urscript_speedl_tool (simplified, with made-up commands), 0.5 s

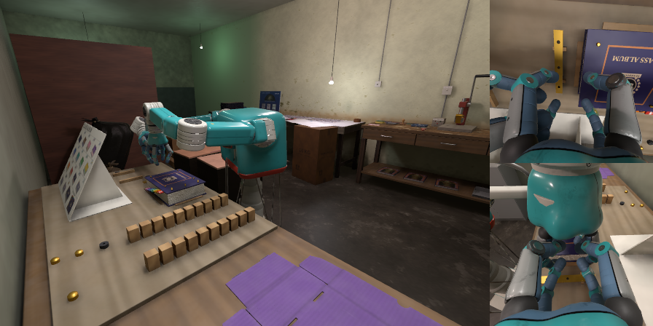R -403 254 1003, 55 42 -72, -75 63 -21, 27, tips 0 -20 123, 15 0 122, 0 21 124, -20 0 123. L -376 293 980, -2 100 4, 100 2 -1, 52, tips 0 31 123, 32 0 123, 0 -34 124, -31 0 123. Base. Camera 410, 0 30 95, 100 1 0

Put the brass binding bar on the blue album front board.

right: speedl(in_tool([0.001, 0.000, 0.000, 0.00, 0.00, 0.00]), a=5)
right: rq_move(190)
right: set_thumb([0.000, -0.003, 0.000])
right: set_index([0.010, 0.000, 0.000])
right: set_middle([0.000, 0.000, 0.000])
right: set_ring([0.000, 0.000, 0.000])
left: speedl(in_tool([-0.001, 0.000, 0.000, 0.00, 0.00, 0.00]), a=5)
left: rq_move(148)
left: set_thumb([0.000, 0.000, 0.000])
left: set_index([0.001, 0.000, 0.002])
left: set_middle([0.000, 0.004, -0.001])
left: set_ring([0.000, 0.000, 0.000])
set_base([0.000, 0.000, 0.000])
